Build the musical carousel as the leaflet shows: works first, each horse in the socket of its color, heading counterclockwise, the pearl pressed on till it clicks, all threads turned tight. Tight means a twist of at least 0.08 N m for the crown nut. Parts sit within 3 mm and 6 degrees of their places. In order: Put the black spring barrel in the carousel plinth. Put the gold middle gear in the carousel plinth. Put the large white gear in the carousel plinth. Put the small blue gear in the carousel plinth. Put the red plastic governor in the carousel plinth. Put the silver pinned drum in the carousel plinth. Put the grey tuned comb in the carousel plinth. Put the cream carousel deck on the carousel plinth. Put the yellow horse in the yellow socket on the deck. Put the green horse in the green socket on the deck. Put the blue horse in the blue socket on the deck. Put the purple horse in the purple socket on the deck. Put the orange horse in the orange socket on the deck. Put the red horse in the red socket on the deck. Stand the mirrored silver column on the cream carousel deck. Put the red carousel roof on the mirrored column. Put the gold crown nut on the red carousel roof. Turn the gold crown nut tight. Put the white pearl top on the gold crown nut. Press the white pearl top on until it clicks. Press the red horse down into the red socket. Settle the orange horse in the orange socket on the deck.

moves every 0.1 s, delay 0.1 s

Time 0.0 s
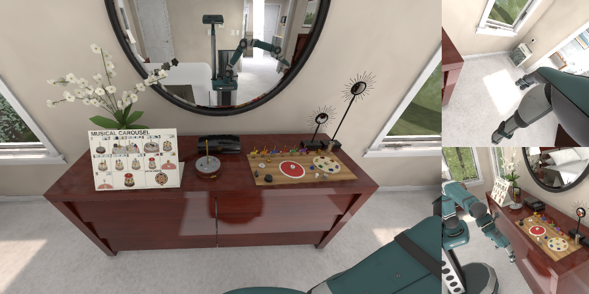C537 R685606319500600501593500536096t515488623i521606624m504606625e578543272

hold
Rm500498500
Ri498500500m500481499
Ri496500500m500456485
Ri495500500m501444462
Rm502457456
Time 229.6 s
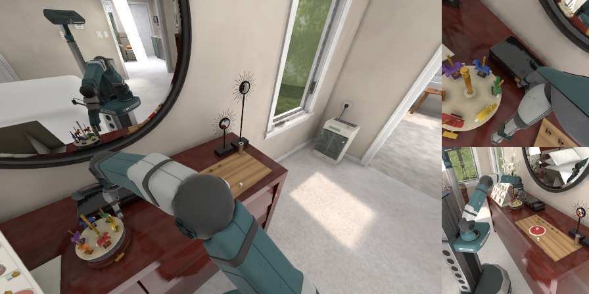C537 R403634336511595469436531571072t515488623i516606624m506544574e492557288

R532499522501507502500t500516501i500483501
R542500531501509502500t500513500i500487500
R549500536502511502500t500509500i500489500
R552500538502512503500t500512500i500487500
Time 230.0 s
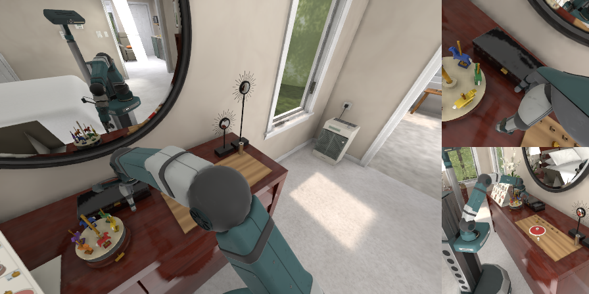C537 R416635345506595470443528577047t515504625i515588625m506544574e500552289

R553500539502512503500t500504500i500497500
R554500540502513502500t500507500i500495500m500500498
R554501540502513502500t500502500i500497500m500500501
R555501539503513502500m500500501
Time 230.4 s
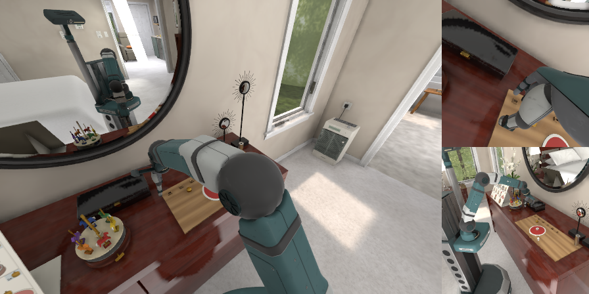C537 R435635359497596472456524586035t515512625i515579625m506544574e511547291

R555500539503513502500t500503500
R555500540503513502500t500504500
R555501540503513502500i500496499m500500499
R555501539503513502500i500499500m501500500
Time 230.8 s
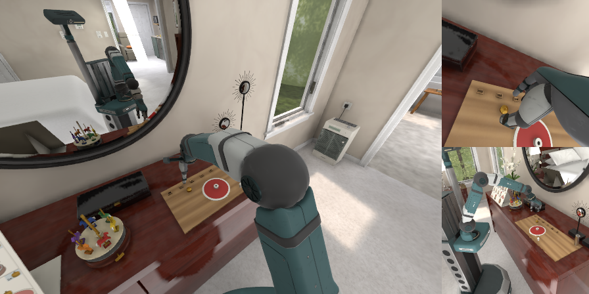C537 R460635378488597478476518595029t515516625i515576625m506544574e520545293

R555500539503512501500t500503500i500496500
R555500539504512501500t500501500i500501501m500500501
R554501540504512501500i500501500
R553501541504512501500
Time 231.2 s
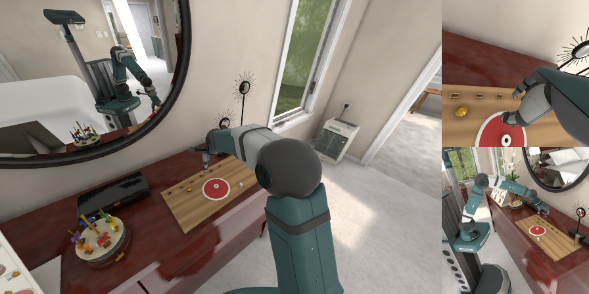C537 R483635394482597486494513599024t515519625i515573625m507543574e527545298

R551501544504511501500
R548501547504510501500
R544501550504509501500
R540501552504509501500
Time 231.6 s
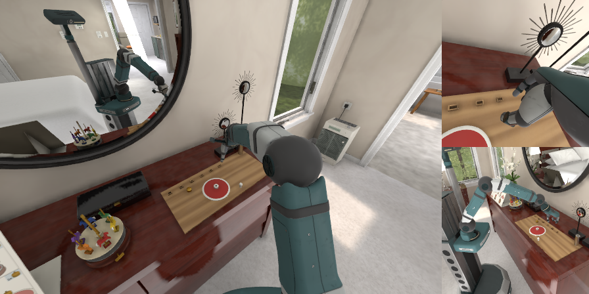C537 R504636413478597494511509599026t515519625i515575625m506543575e532550307

R539501553504508501500
R538501553504507500500
R535501550504506500500
R532501546504506501500
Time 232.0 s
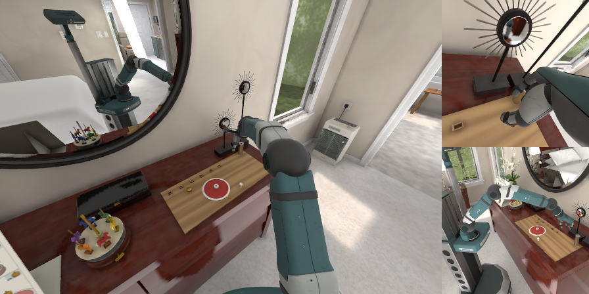C537 R521636436477597501523504597026t515519625i515575625m506543575e537562321

R524501534503504501500
R515501521502502500500
R507500510502501500500
R502500504
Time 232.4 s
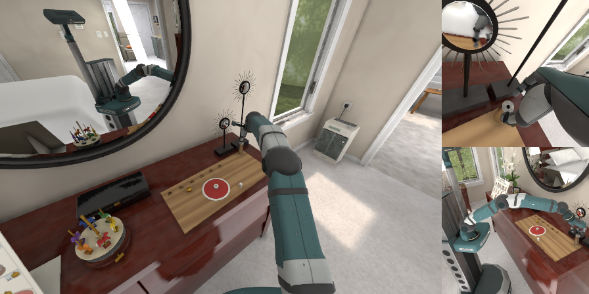C537 R531636451477597506529501596026t515519625i515575625m506543575e541576331

hold
hold
hold
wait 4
R499505500
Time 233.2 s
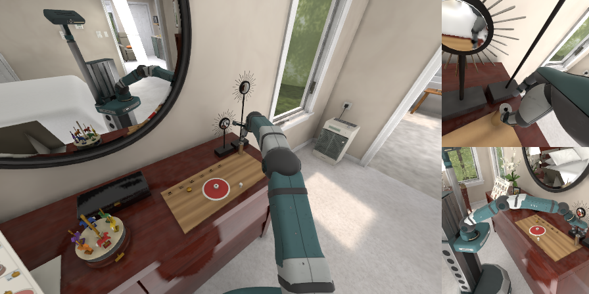C537 R532636452476597507529500596026t515519625i515575625m506543575e541577331

R499512500
R500516499
R500517499
R500515499
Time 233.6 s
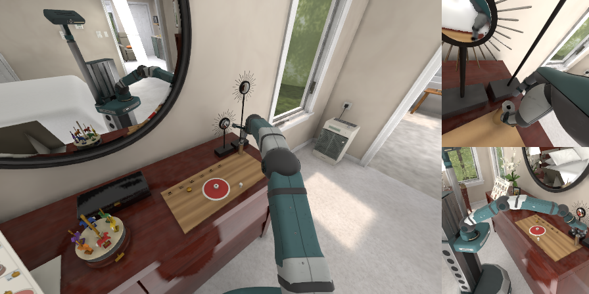C537 R532641452476597507529500596026t515519625i515575625m506543575e541577332

R500512500
R500506500
R500502500
hold
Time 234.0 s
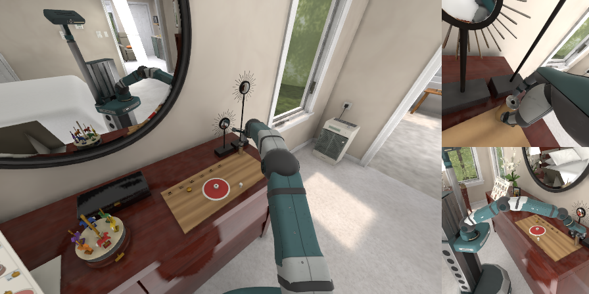C537 R532646452476597507529500596026t515519625i515575625m506543575e541578332

hold
Rt500506500i500495500
hold
hold
Rt500505500i500495500
